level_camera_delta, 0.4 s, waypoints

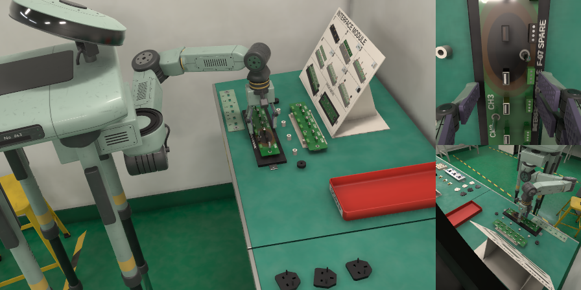R 47 892 1297, 0 100 0, -99 0 -10, 66. Base. Camera 939, -7 59 80, 99 11 0

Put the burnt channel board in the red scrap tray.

R500505500500500500500 B500500500
